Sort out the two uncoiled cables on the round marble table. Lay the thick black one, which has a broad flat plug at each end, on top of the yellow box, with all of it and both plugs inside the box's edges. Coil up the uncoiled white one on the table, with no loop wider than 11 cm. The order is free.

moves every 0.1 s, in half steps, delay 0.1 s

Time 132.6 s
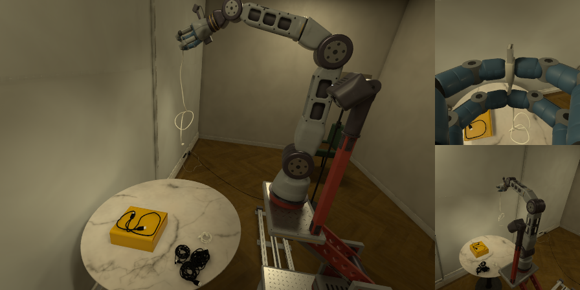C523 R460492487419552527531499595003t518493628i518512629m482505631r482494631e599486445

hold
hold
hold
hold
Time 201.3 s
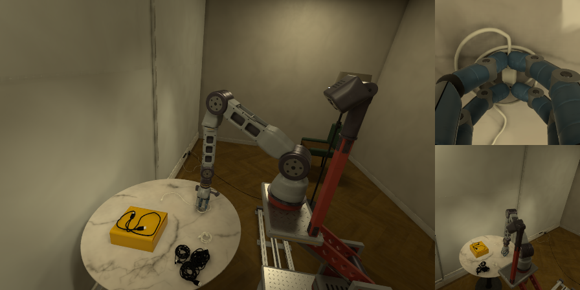C523 R498705492495600500451497413000t518494647i518507646m482511646r482494645e509547488

R504508497498612498500
R504508497498612498500t500508497
R504508497498612500500
R502508498498612500500
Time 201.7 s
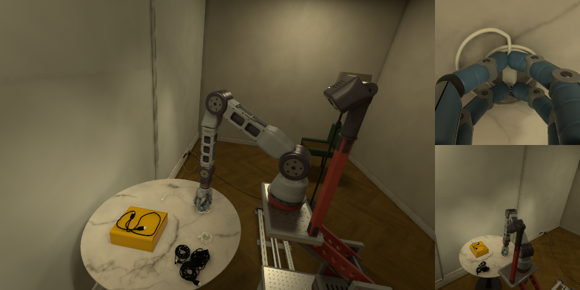C523 R498705492496600501407497462000t518494647i518507646m482512646r482495644e509547487

R502508498498612500500
R502508498498604500500
R504508499500570500500
R502508500500530500500
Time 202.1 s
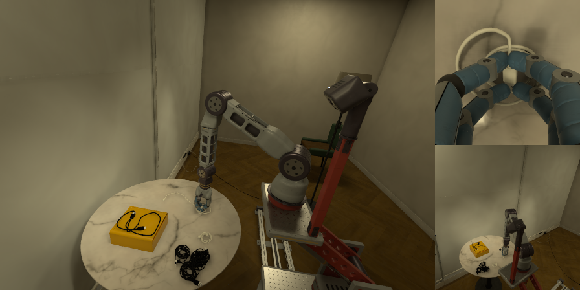C523 R498705492497600503407496536000t518494647i518508646m482513646r482495644e508547486

hold
R500508500500502500500
Rt500509497i500490496m500491497r500504499
Rt500510496i500489495m500489496r500505498
